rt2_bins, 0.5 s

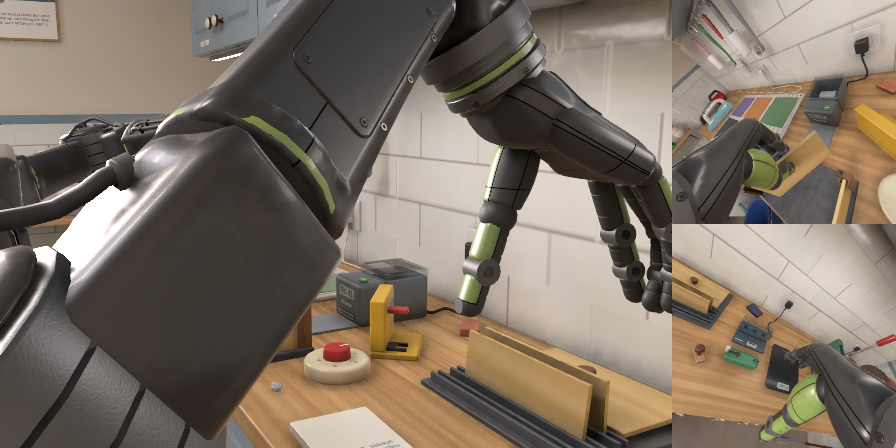R 394 -425 293, -1 0 -100, 97 -26 -1, 96, tips 15 -12 123, 21 106 124, 4 106 125, -13 107 122, -28 104 102. L 486 313 201, 9 1 -100, -64 -76 -7, 0, tips 16 -39 124, 21 -54 126, 4 -53 125, -13 -49 122, -27 -49 109. Base. Camera 91 -719 406, 44 88 -17, 89 -45 -1

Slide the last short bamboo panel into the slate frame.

0 128 128 128 128 128 128 0 128 128 128 128 128 128 128 128 128 128 128 128 128 128 128 111 200 125 125 123 186 255 128 128 128 128 128 128 128 128 128 128 128 128 128 128 128 128 128 128
